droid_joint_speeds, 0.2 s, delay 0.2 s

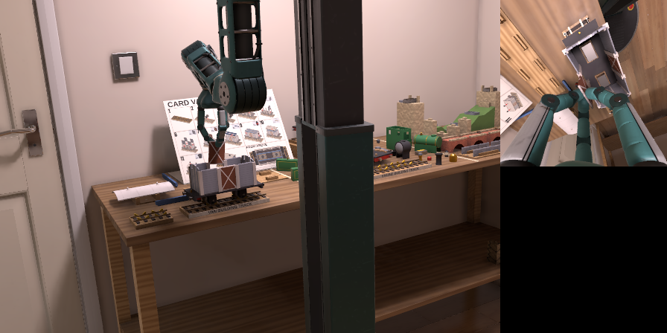R joints 73 -5 121 -31 -95 -127, 117 -282 178, 5 5 -100, 70 71 7, 2, tips 0 -8 153, 10 6 153, -8 4 152. Torso joints 843. Base. Camera 264 1103 436, -16 -96 -24, -98 18 -7

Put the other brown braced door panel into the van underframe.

[-0.12, -0.02, -0.27, -0.14, 0.15, 0.22, 1.00, 0.000, 0.000, 0.000, 0.000, 0.000, 0.000, 0.000, 0.000, 0.000, 0.000, 0.000, 0.000, 0.00]
